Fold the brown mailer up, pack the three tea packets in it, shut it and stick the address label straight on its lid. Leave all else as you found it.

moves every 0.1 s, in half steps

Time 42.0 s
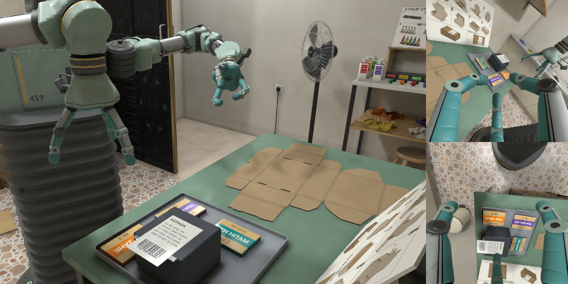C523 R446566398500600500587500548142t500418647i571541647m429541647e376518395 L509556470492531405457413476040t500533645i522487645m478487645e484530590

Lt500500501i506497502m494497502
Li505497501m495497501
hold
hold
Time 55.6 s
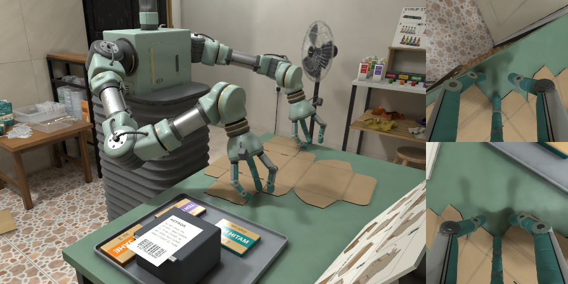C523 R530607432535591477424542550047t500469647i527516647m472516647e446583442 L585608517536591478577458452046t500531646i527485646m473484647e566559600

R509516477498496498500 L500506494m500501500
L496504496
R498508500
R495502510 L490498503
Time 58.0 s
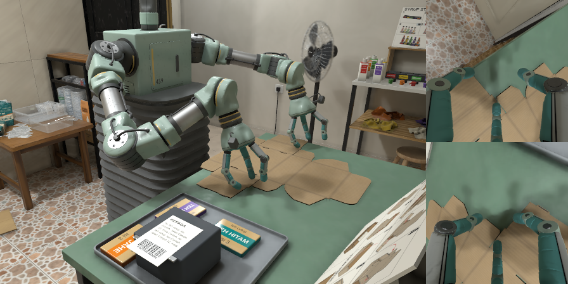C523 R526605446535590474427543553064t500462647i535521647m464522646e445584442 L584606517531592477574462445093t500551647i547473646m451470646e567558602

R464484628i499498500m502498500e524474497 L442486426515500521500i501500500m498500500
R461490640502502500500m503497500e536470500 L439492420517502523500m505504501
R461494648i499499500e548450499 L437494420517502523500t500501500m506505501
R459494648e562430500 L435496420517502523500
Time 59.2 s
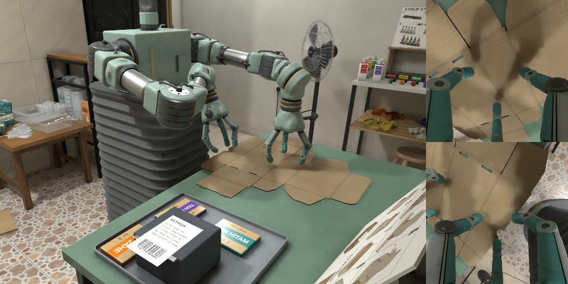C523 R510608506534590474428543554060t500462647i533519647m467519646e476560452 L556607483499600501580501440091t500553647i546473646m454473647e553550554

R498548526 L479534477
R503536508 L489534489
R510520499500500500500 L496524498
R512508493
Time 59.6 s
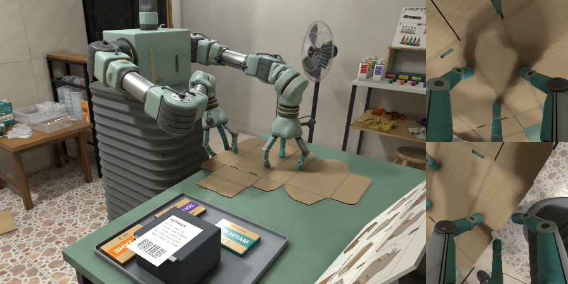C523 R511614508534590475428543554060t500462647i533519647m467519646e477564455 L555611481499600500580501440090t500553646i546473646m454473646e551553551

R515500489
R515498487
hold
R506496496 Li499501501
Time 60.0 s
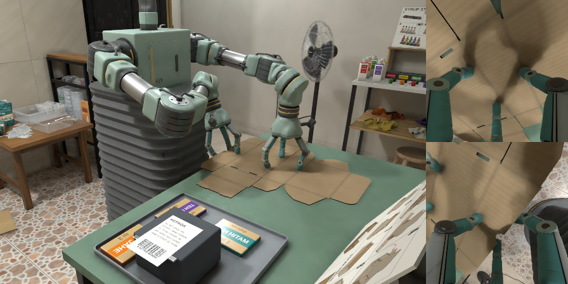C523 R513614506534591475428543554060t500462647i533519647m467519646e476566454 L555611481499600500580501440090t500552646i547473646m455473646e551553550

R502488498
R502478500 Lm499502501
R502466498 Lt500502501
R504458496i500499500 Li498501502
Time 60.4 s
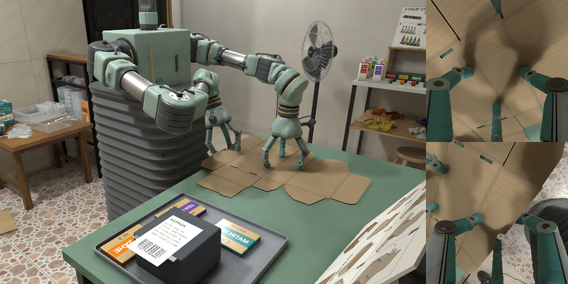C523 R513612506534590475428543554060t500462647i533520647m467520646e476563454 L555611481499600501580501440090t500552646i547473646m455473646e551553550

R508452495
R515448491i500498500
R523444483m500498501e500466492 Lt500502500
R534442476i500497500
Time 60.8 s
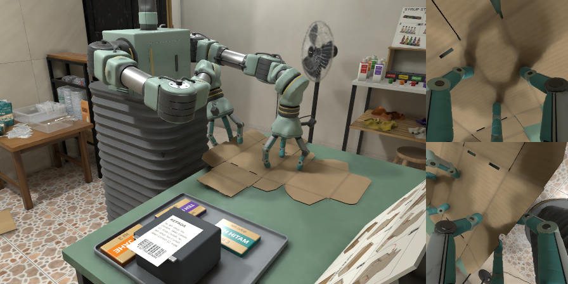C523 R515605505534591475427542554062t500462647i533522647m467522647e478556453 L555610480498600502580502440090t500553647i547473647m455473646e550552549

R544446467i500495500m500496500 Lm498502501
R555454459m500494500 Lt500499499
R559468456i499494500
R561482452i499493499m500494499 L498520502498500498500t500499500i497501501
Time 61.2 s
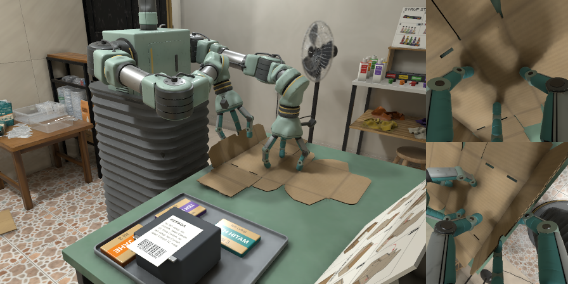C523 R523597499534591475427542554062t500462647i534521647m467521647e476553451 L554610480498600502580503440090t500553646i547474647m455474646e550552549

R563498452i498493499m500494499e486544497 Lm497501501
R559510454m500494499e488554503 Li497501501
R551516461i498494499e490558507
R536518468i498494499 Li497501501
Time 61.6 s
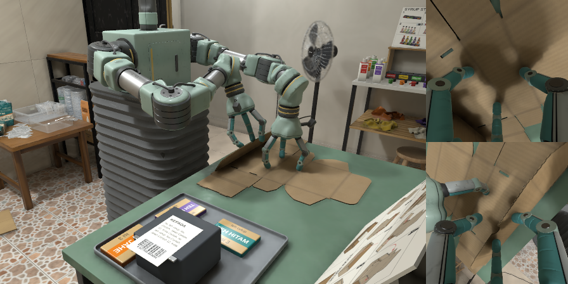C523 R531598494534591475427542554059t500462647i533518646m467518647e475560451 L555610480499600501580502440090t500553647i547473647m455474647e550553550

R521514479 Lm497501501
Ri499497500
Ri499498500m501499500 Li496501500
Ri499499500
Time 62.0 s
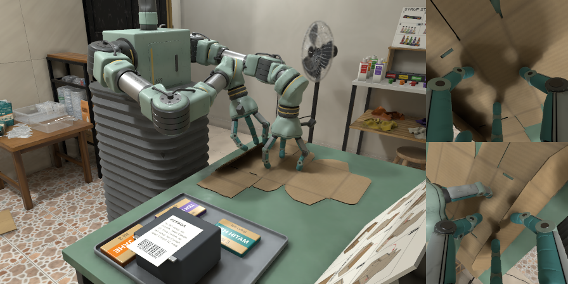C523 R533600492534591475427542554058t500462647i532517646m466517646e474563451 L555610480499600501580502440090t500553647i546473647m455474647e550553550

Ri500499500m502500500 Lm496500501
Ri500499500
Ri500500501m502500500
Lt500501500i496502501
R498502500t500505500i496498501m505499500 Lt500496500i495503500m502502501
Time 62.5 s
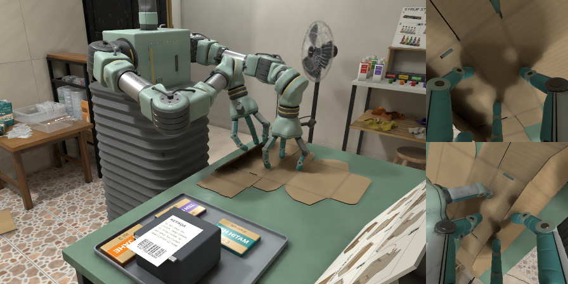C523 R533600491534591475428543554058t500462647i532517646m467518646e474563451 L555610480499600501580501440090t500553647i546473647m454474647e550553550

R487494509i495498500 Lt500488500i489506500m510506500
R475484520500502500500t500506500m505498500 Lt500492500
R464472530t500504499i494498499m504498499 L496516504t500501500m510506500
R458464535t500511497i486493496m513493496 L496510506i490506500m510507500
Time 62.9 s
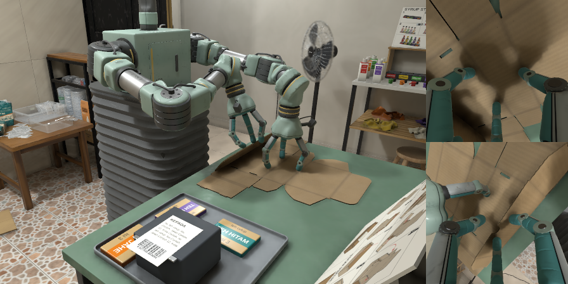C523 R531598493534590474428543555047t500469647i528516646m472516646e475559451 L555611480499600501580502440087t500552647i544475646m456474646e550553550

R456456535t500501500i499499500m501499500 L494488508t500501500i489506500m510507500
R456448531t500497501 L493460510i489505500m511506500
R458448523504510500500i507503502m494503502 L491424517498490498500t500500499i489505500m511505500
R457452513508522497500i503502501e500434496 L486398531494478498500i494503500m507504500
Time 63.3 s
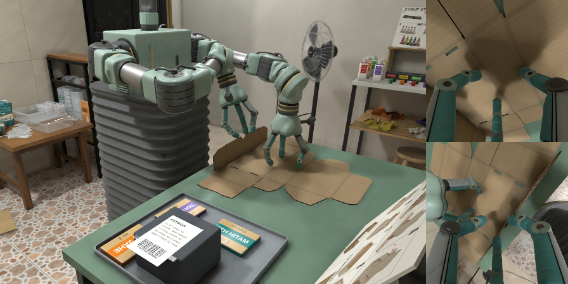C523 R525591498534590474429543556044t500470646i526515646m474515646e477547450 L554607481499600501581502441071t500553647i533481646m466480647e552550551

R456468499516544493500i501501500e487448485 L477402555488454497500t500484498i484509495m516509495
R453484483523564489500m500500501e473460476 L467422578486432497500t500496500i498502500m502501500
R454494473527578488500m500499500e464468466 L460442594482416499500t500492501i500500501m501501501
R452500469529586486500 L458454602482410499500t500489501
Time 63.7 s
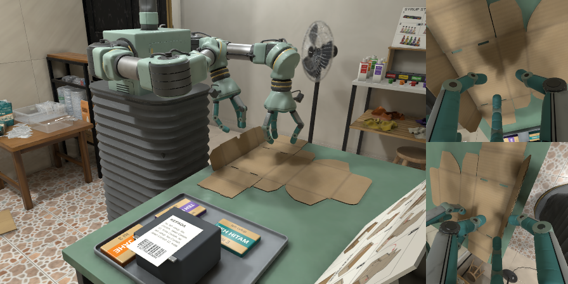C523 R518587497531591474450539577046t500469647i527516646m473516647e474538447 L550593491502600494594496467055t500545646i526485646m473485646e560539564

R450502469531588484500 L456466603482406499500m500500501
R450500469531590484500 L455472605482406499500t500494499i497502499m504502499
R450500467531588484500e446480461 L453478605480404499500t500486495i480512491m520511491
R450500467531588484500m500501500e446488465 L454482603480404499500t500497500i501500500m499500500
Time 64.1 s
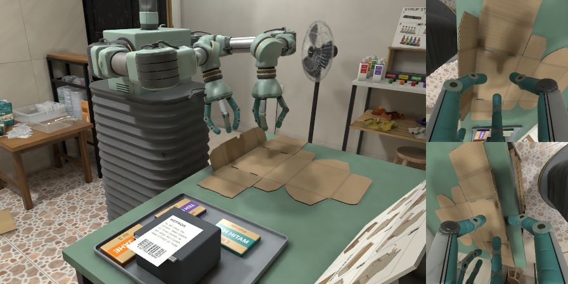C523 R511588492528593475489529595046t500469647i527516646m473515647e467533442 L545589504507599486599494511044t500534646i525486646m476486646e565530580

R450502467531588484500 L454490603480404499500t500494499i495503499m504503499
R450502467531590486500 L456496601480406499500t500504502i510494504m489494504
R450502467531590486500 L456504601480406499500m493496502e499458548
R452502469531584486500 L458508598482410499500e496464532
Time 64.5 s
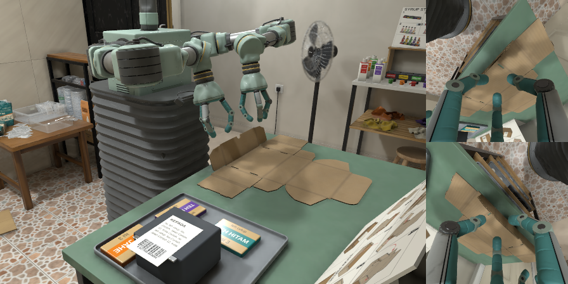C523 R503589487525594478537511592046t500469647i527516646m473516647e458530436 L538588520517597481581497559037t500529645i522487645m477487645e566522590

R463500478523562489500 L467506572486432501500t500501501i503498501e497472522
Le497484510
L491500517
hold
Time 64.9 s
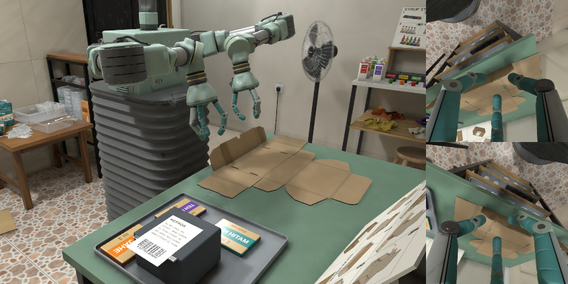C523 R498589484524595482565498576046t500469647i527516646m473516647e451530433 L534589531524595481556502583045t500531647i526485647m473485646e565518593

hold
hold
R502516498498500498500 L502516498
R506534494 L504534496500498498500
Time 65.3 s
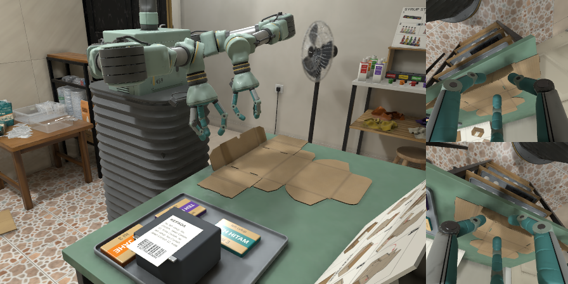C523 R498589484523596482566498576046t500469647i527516646m473516647e451530433 L534589531524595481555503583045t500531647i526485647m473485646e565518593

R511550491 L508550493
R513556489498498498500 L511556491498498496500
R513558489e496572496 L511556491e507538488
R511554491496496498500 L508554493498502496500e507560490
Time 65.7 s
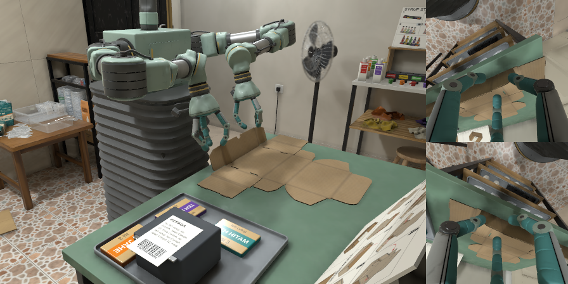C523 R500597482524595481565498576046t500469647i527516646m473516647e451538432 L536596530525595481554502584045t500531647i526485647m473485646e566525591

R508538495494480500500 L504538494502518494500
R504522498490462505500 L502522498509538491500
R502508498485446509500 L504506498515554489500
R502500496483440511500 L506498498517560487500
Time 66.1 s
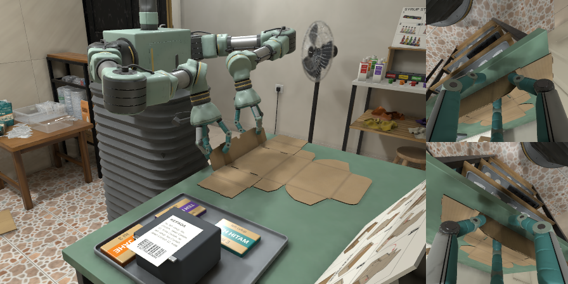C523 R502603481526595481553503585046t500469647i527516646m473516647e451545432 L537603529526595481566497575045t500531647i526485647m473485646e567531590

R502496494481436513500 L508496498517562487500
R504494492481436513500 L508494498517564487500
R507492490481436513500e494516498 L510494497517564487500
R509492491483436513500m501500500e494520500 L510494495519564487500
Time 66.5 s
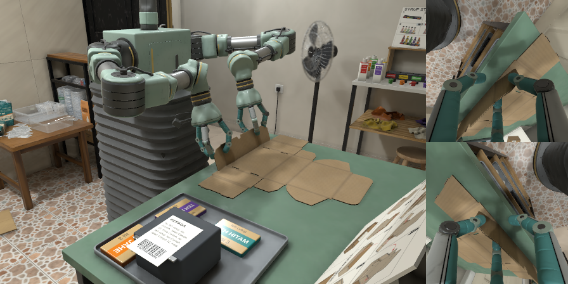C523 R502602479526595480520514597046t500468647i527516646m472515647e450546432 L538602528526595481587486548046t500531647i526485647m472486646e567532592

R510492493483436513500e498520502 L510492493519564487500m501498500
R514492495483438511500t500501500 L509492487517564487500
R522490501487446509500m501501500 L505490478513554491500
R532488508492458505500 L502490468506542494500
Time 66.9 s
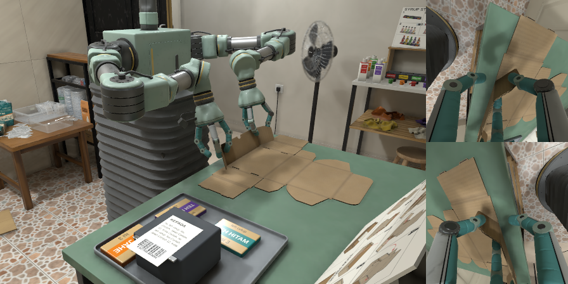C523 R504602478526595481490522597046t500468647i527516646m473514647e450549432 L540602527526595481596478519046t500531647i526485647m473485646e567532592

R539488520500472500500 L492488459500528502500
R540488529508486497500 L485488453494514508500t500500499
R538488534519502491500 L479488453487498515500t500499499
R534490536527516486500t500502499 L475490456479484521500m500501500
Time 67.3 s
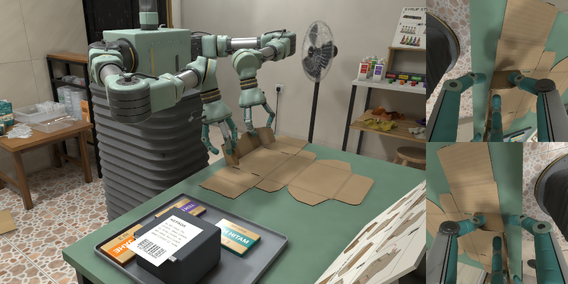C523 R511600482528595486477521595046t500468647i527516646m474516647e453550434 L539600519521595477598480505047t500532646i526485647m474484646e567534589

R528490536533530482500m499500500 L474490460472470526500
R524492536537540478500e488544501 L476490466468460528500
R520492533538546476500e484548501 L476492470466454528500t500498500
R518492531538548474500 L476492474464452528500
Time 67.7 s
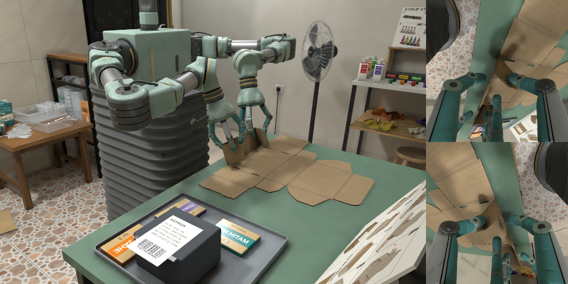C523 R516599487537593497496504600046t500469646i527516646m473516647e452556434 L535599513513593465597496525046t500532646i526485647m473485646e567538590

R514492531538550474500 L475494478464450528500e501548518
R510494529536550472500 L475494480462450526500t500498500e499554516
R506496526534550472500 L475496484462450524500
R505496524532546472500 L477496487465454522500
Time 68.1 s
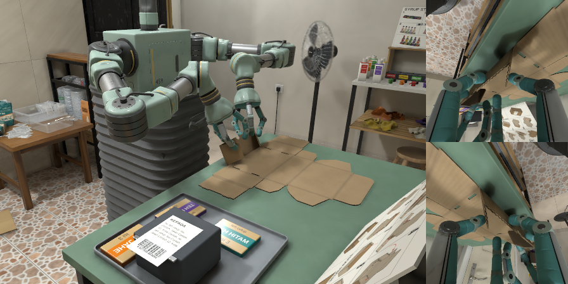C523 R518598492550587503522484596046t500469646i527516646m473516647e449562434 L531598509512586451586516549046t500531647i527485647m474485646e568545593

R503496518523534479500 L482496493473466516500
hold
Rt500501500i499500500
L498498500
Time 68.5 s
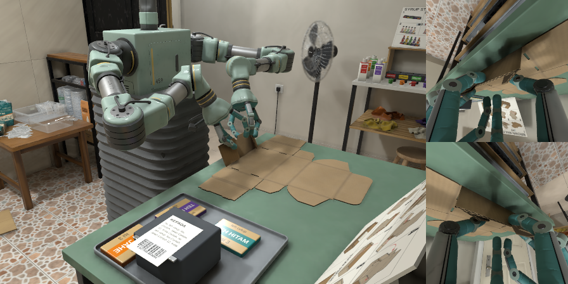C523 R519598494558582503534472590046t500469646i528516646m473516647e448567435 L530598508513581443576528558046t500530647i528485647m474485646e567550594

hold
Li498499499
hold
Lt500500499
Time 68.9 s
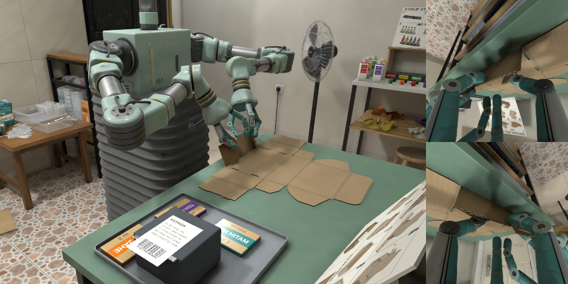C523 R519598494558581504534472590046t500469646i527515646m473516647e448567435 L530598508513581443576528558046t500530646i528485646m474485646e567550594

Ri499500500
Li498500500
Rt500501501 L498498502
Li497499500
Ri498500500 Lt500500501
L498498502
Rt500500499
